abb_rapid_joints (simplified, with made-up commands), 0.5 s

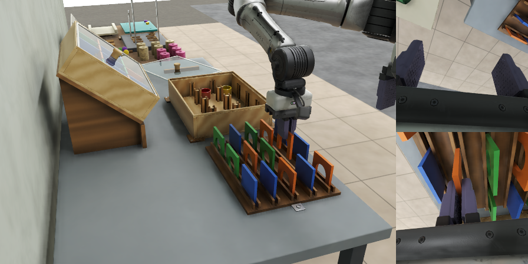R joints 105 49 -117 129 87 -72 4, 398 -204 902, 0 0 -100, 96 -28 0, 5. L joints 104 34 -85 114 106 -97 81, 436 107 1082, 0 0 -100, 0 -100 0, 94. Torso joints 267. Base. Camera 1001 388 1330, -45 -76 -46, -85 52 -2
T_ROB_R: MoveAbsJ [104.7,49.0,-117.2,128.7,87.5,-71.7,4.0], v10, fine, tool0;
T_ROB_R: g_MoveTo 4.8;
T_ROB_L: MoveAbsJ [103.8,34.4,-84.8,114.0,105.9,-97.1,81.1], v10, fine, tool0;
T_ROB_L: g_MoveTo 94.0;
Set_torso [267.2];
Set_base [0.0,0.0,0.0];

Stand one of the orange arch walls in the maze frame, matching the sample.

T_ROB_R: MoveAbsJ [114.1,66.1,-115.8,134.0,94.3,-81.1,18.4], v300, fine, tool0;
T_ROB_R: g_MoveTo 0.0;
T_ROB_L: MoveAbsJ [103.9,34.5,-84.8,113.9,105.9,-97.2,81.1], v10, fine, tool0;
Set_base [-0.1,0.0,0.0];
